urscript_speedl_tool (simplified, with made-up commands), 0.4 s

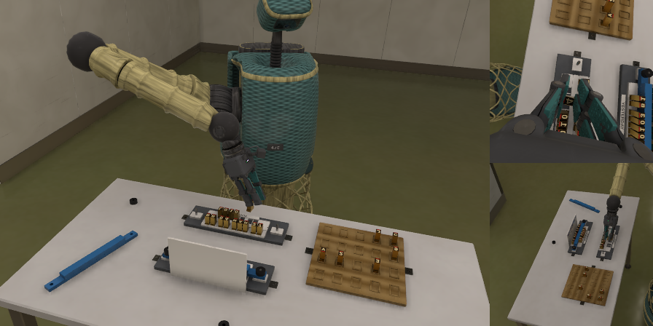R 44 714 1066, 39 90 -19, -42 0 -91, 18. Base. Camera 1703, 1 49 87, 100 -2 0

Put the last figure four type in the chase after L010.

speedl(in_tool([-0.059, -0.001, 0.011, 0.13, -0.01, -0.33]), a=5)
rq_move(255)
set_base([0.000, 0.000, 0.000])
